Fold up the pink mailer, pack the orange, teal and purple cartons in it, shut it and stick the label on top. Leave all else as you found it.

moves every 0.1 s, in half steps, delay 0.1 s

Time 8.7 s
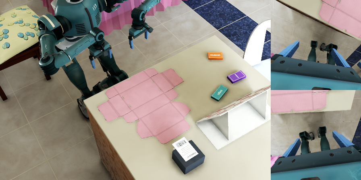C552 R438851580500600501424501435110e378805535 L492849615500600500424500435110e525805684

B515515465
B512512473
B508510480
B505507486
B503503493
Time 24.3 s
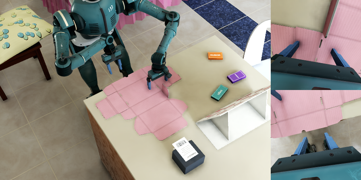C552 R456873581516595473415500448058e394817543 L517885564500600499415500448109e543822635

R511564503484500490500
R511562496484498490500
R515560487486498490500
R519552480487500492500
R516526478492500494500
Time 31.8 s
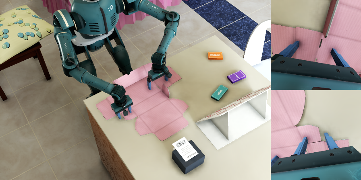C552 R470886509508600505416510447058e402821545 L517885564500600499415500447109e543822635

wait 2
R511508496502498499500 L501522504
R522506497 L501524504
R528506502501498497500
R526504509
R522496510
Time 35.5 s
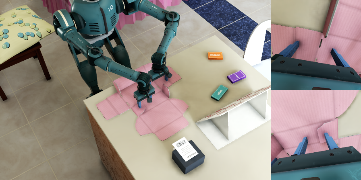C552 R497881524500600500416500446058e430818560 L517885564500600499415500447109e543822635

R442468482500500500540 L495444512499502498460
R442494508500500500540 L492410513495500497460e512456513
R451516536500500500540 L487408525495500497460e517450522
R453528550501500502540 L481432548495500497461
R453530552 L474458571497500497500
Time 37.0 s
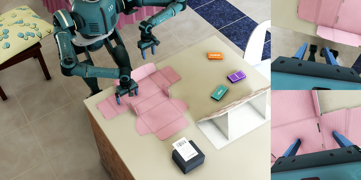C552 R474886537500600500416500446110e400819545 L505868607506599491416500445058e556813664

hold
hold
L503500495
hold
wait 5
L510536499486500490500
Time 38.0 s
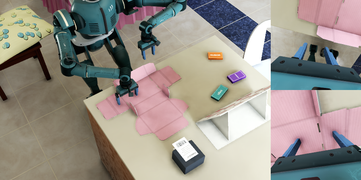C552 R474886537500600500416500446110e400819545 L505868606506599491416500445058e556813664

L516568499471500480500
L522578489466500477500
L526568477468500478500
L523542480479500488500
L521512487
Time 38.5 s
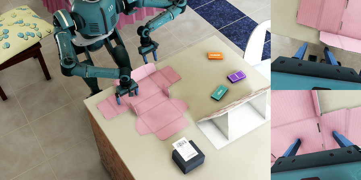C552 R474886537500600500416500446110e400819545 L510884604521592468416500445058e556823669

L536498481
L551496468
L548482454503500501500
L534466441508500506500e499472469
L504458432521500514500
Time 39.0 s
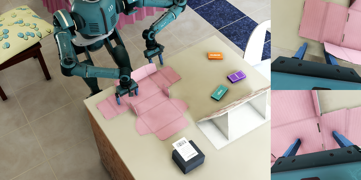C552 R474886537500600500416500446110e400819545 L520881595521592467416500445058e556819669

L476458428532500522500
L449470436537500526500
L437486452535500525500
L435502472524500518500
L437514486514500510500
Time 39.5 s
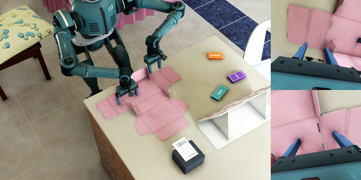C552 R474886537500600500416500446110e400819545 L512874581505600493416500445057e551816648

L448522500506498505500
L460528506
L475524508
L487518506e499498498
L495512504e500500500
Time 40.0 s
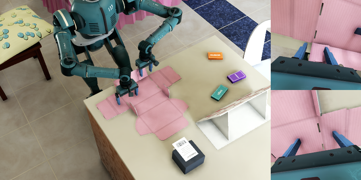C552 R474886537500600500416500446110e400819545 L499878581500600499417500445058e546819640

L502504499
L527484492
L552468486499500498500
L572472496489500493500
L579486505479500486500
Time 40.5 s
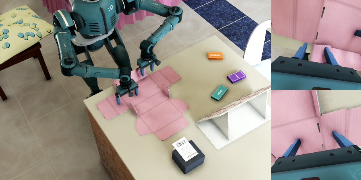C552 R474886537500600500416500446110e400819545 L505875580501600498417500445058e549816644

L568500477484500488500
L552508438e492494481
L537520417
L532528413
L525534413
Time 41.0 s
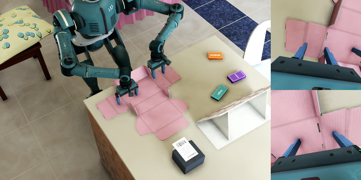C552 R474886537500600500416500446110e400819545 L520876568507599489417500445058e547817640

L521532418
L512522450
L504510480
hold
hold
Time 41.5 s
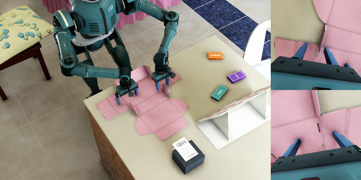C552 R474886537500600500416500446110e400819545 L524881554507599489417500445058e541820632

hold
hold
L500504500
hold
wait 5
L504488480511500507476
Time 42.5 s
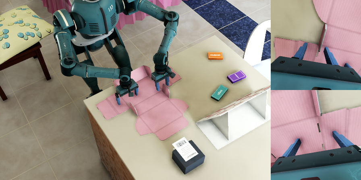C552 R474886537500600500416500446110e400819545 L523882554507599489417500445058e541820632

L509472462524500516500
L509472455524502518463
L513490462
L517504474503500503461
hold
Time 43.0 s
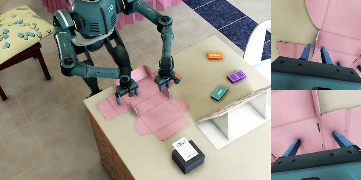C552 R474886537500600500416500446110e400819545 L525877546498600503416500446030e530818620

L505504494
hold
hold
hold
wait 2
R500512500500500500460 L501502497494500495500
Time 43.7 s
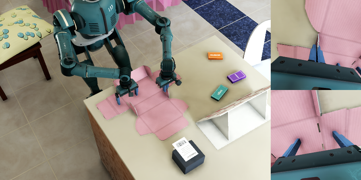C552 R474886537500600500416500446110e400819545 L527877545497600503416500445002e528818618

R497490497500500500460 L500498500484500488500
R493470492501500502460 L497494505471498480500e558488553
R490452480500500500460 L495492512463498474500
R496456468505500503460 L492494515460500473500
R513468454513500508467 L490496516460502473500
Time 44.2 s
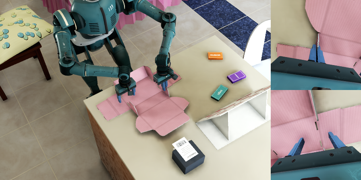C552 R472881535500600500416500446079e398816544 L526876546511598485417500444002e538816628

R525478452521498512500 L490496514463502474500e533490546
R519490467516498510500 L493500511474500483500
R512496479508500506500 L495502506484500490500
R510498484506500505500 L497502503489500493500
R508500487506500505500 L499502503491500492500
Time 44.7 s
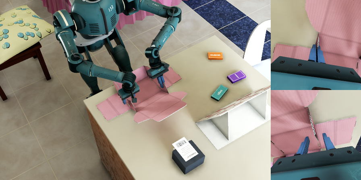C552 R476875525492599513416500446046e413816549 L523874550528586457417500445002e546815638

R508502487506500505500 L499502503491500492500
R510500484506500505500 L499502504489500493500
R514502479506500505500 L499502504489500493500
R513502481506500505500 L499502504491500492500
R506500492505500503474e584506568 L499502503492500494500
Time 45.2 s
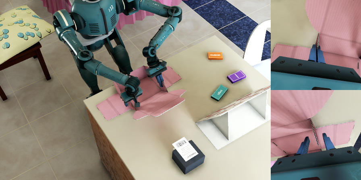C552 R479875521487597519416500445046e429817559 L523874551533580450416500445002e547816640

Re549502543 L501502502494500495500
R497500499
R499502498500502500500
hold
hold
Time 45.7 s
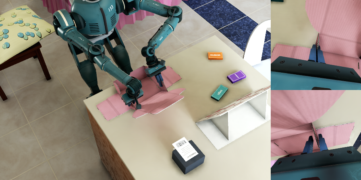C552 R479875520487597521416500446020e436817565 L523874551534578448417500445002e547816640

R500500500500500500480
hold
hold
hold
hold
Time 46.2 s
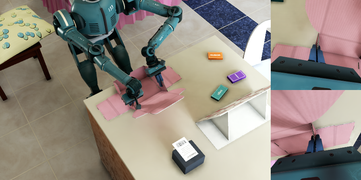C552 R479875520487597521416500446003e436817565 L523874551534578448417500445002e547816640

hold
hold
hold
L500502500499500498540
L500502500499500498540
L500502500500500500540
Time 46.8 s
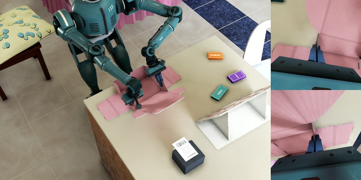C552 R479875520486597520416499445002e436817565 L523874551534578448417500445006e547816640

L501500497498500501535
hold
hold
hold
hold
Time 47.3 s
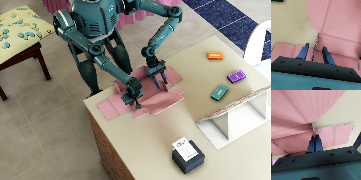C552 R479875521486597521416500446002e436817565 L523874551534578447417499445046e547817640

L488502516502500499500
L469506547504500501500
L454512569505500503500
L450514574506500505503e510502518
R505502494497500499500e476498478 L456512562506500505500e506498513
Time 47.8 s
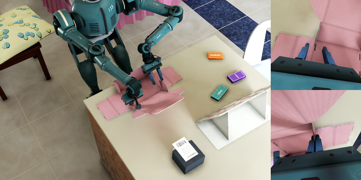C552 R479875521486597521416500446002e436817565 L514876563533580450416500445048e549818644

R504502492492500496500e441494445 L473506542
R499502498489500493500 L484506524503500501500
R497500503489500493500 L486504517503500501500
R497500505489500493500 L487504519503500501500
R497500505489500493500 L487504519503500501500
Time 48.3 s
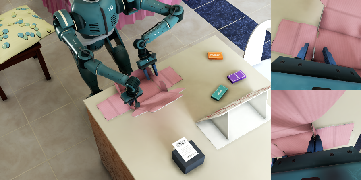C552 R479875521490599514416500446002e420815552 L509877571531582451416500445049e549818645

R497500503489500493500 L489504518
R497500503491500492500 L487502519
R497502503484500488500 L490512516
R494504508471502482500 L496528508
R489504512464502478500 L500536500503500501500
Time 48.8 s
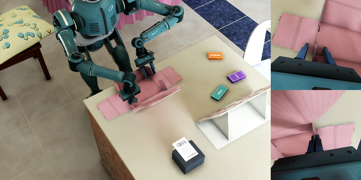C552 R478875522498600503416500446002e411814548 L506880576531582452416500445049e549819646

R488506516458500473500 L508526487
R489508518456500472500 L518510471500500500500e498496494
R489510518456500472500 L525502461e498492492
R491512518459498475500 L530502455e497492490
R495512516466498479500 L531506457505500503500
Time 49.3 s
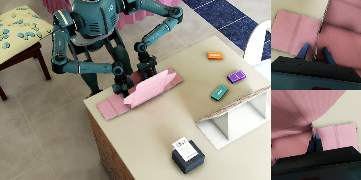C552 R474877526522591465415500447002e390811543 L510883569531582453416500445049e549821645

R498510513474498483500 L528514462508500506481
R501506510486498490500 L520518475511500507500
L513518488510500505460
L505514494505500503463
hold
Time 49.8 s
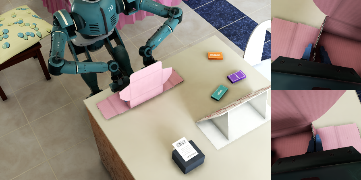C552 R473878528531581451416500446002e385814542 L515884562526588460416500446024e547819642

hold
hold
hold
R502498499497498499500 L501512502501498497500
hold
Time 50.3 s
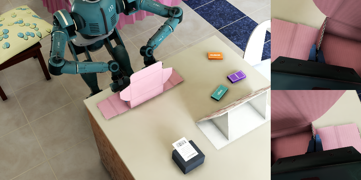C552 R474878528531582451416500446002e385814542 L515884562524588458416498447004e548820643

R501498502499498498522
L500516500
R501492502 L500520500
R497456499 L500520500
R490420495
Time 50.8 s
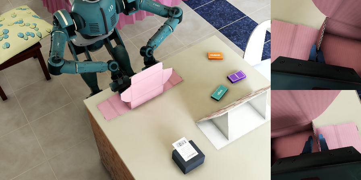C552 R474874529533581451416501446024e384812542 L515884562524588460416499446003e548820642

R464418486
R436438476501500502483
R413470470503500503500
R404498469506500505500
R401518464508500506500
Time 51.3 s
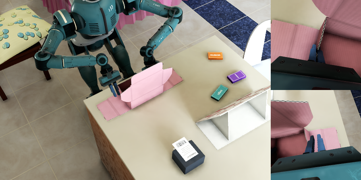C552 R458860524532582452416500445006e370805543 L515884562524588460416499446003e548820642

R408532461508500506500
R422554459508500504500
R434574458508500504500
R447586456506502505500e470526511
R456586459e483520507
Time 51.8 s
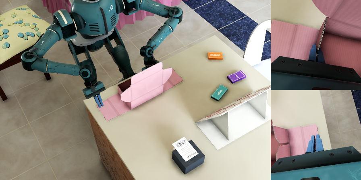C552 R437873513528586458416501445004e349811549 L515884562525588460416499446003e548820642

R475566474
R491540490
R499524498
R502516499
hold
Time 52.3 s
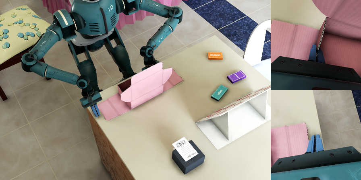C552 R432886509528586457416500446004e347815550 L515884562525588460416499446003e548820642

R502512499503500501500
hold
hold
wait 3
R513508502
R525506505502502499500
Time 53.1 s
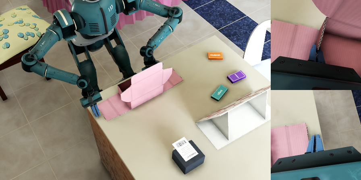C552 R432886509527586457416500446004e348815550 L515884562525588460416499446003e548820642

R532504509502502499500
R528504508
R516496503
R511486503
R513470507
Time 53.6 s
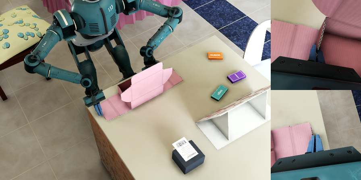C552 R436885510525587458415499448003e352815548 L515884562525588460416499446003e548820642

R516458510
R523454514
R529454518
R534458523
R539468525
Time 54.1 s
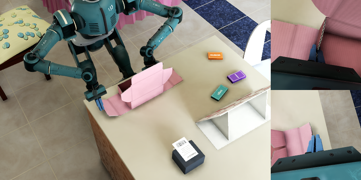C552 R440874512526587457415499448003e352811548 L515884562525588460416499446003e548820642

R544488526
R546504528502498499513
R543496524
R536474520500500500523
R528466516
